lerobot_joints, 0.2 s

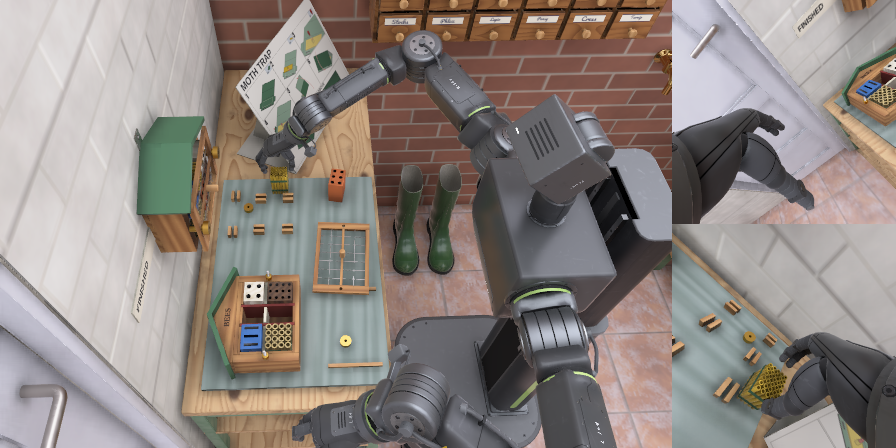R joints 111 68 -122 100 71 -47 42, 565 -359 901, 0 0 -100, 100 -1 0, 54, tips 13 6 105, 20 73 105, 5 72 105, -8 34 56, -18 33 50. L joints 161 75 -130 113 95 -81 34, 447 351 1139, 0 0 -100, -100 0 0, 81, tips 13 11 103, 20 -89 104, 6 -90 105, -8 -34 56, -18 -33 50. Torso joints 647. Base. Camera 457 539 1953, -3 -56 -83, -100 4 1
{"right_j1.pos": 111.2, "right_j2.pos": 67.9, "right_j3.pos": -121.8, "right_j4.pos": 100.2, "right_j5.pos": 71.0, "right_j6.pos": -46.6, "right_j7.pos": 42.4, "right_grip.pos": 67, "right_thumb_x.pos": 12.5, "right_thumb_y.pos": 5.8, "right_thumb_z.pos": 104.6, "right_index_x.pos": 19.7, "right_index_y.pos": 72.6, "right_index_z.pos": 105.4, "right_middle_x.pos": 5.3, "right_middle_y.pos": 72.3, "right_middle_z.pos": 105.1, "right_ring_x.pos": -8.2, "right_ring_y.pos": 33.8, "right_ring_z.pos": 55.7, "right_little_x.pos": -18.3, "right_little_y.pos": 33.0, "right_little_z.pos": 49.7, "left_j1.pos": 161.5, "left_j2.pos": 75.2, "left_j3.pos": -129.6, "left_j4.pos": 112.6, "left_j5.pos": 95.4, "left_j6.pos": -81.3, "left_j7.pos": 34.1, "left_grip.pos": 100, "left_thumb_x.pos": 12.7, "left_thumb_y.pos": 10.6, "left_thumb_z.pos": 103.2, "left_index_x.pos": 19.7, "left_index_y.pos": -89.0, "left_index_z.pos": 104.3, "left_middle_x.pos": 5.5, "left_middle_y.pos": -89.5, "left_middle_z.pos": 105.2, "left_ring_x.pos": -8.4, "left_ring_y.pos": -33.9, "left_ring_z.pos": 55.5, "left_little_x.pos": -17.9, "left_little_y.pos": -32.5, "left_little_z.pos": 50.2, "t1.pos": 647.0, "forward.pos": 0.0, "left.pos": 0.0, "turn_left.pos": 0.0}

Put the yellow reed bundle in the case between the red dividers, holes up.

{"right_j1.pos": 108.9, "right_j2.pos": 67.5, "right_j3.pos": -122.2, "right_j4.pos": 99.5, "right_j5.pos": 69.3, "right_j6.pos": -44.5, "right_j7.pos": 43.6, "right_grip.pos": 56, "right_thumb_x.pos": 12.5, "right_thumb_y.pos": 9.9, "right_thumb_z.pos": 104.6, "right_index_x.pos": 19.7, "right_index_y.pos": 67.6, "right_index_z.pos": 105.4, "right_middle_x.pos": 5.3, "right_middle_y.pos": 67.3, "right_middle_z.pos": 105.1, "right_ring_x.pos": -8.2, "right_ring_y.pos": 33.8, "right_ring_z.pos": 55.8, "right_little_x.pos": -18.1, "right_little_y.pos": 33.0, "right_little_z.pos": 49.8, "left_j1.pos": 161.5, "left_j2.pos": 75.3, "left_j3.pos": -129.5, "left_j4.pos": 112.6, "left_j5.pos": 95.4, "left_j6.pos": -81.4, "left_j7.pos": 34.1, "left_grip.pos": 100, "left_thumb_x.pos": 12.6, "left_thumb_y.pos": 10.3, "left_thumb_z.pos": 103.3, "left_index_x.pos": 19.7, "left_index_y.pos": -89.0, "left_index_z.pos": 104.2, "left_middle_x.pos": 5.6, "left_middle_y.pos": -89.5, "left_middle_z.pos": 105.3, "left_ring_x.pos": -8.2, "left_ring_y.pos": -33.8, "left_ring_z.pos": 56.3, "left_little_x.pos": -17.3, "left_little_y.pos": -32.6, "left_little_z.pos": 50.6, "t1.pos": 647.0, "forward.pos": 0.0, "left.pos": -0.1, "turn_left.pos": 0.0}
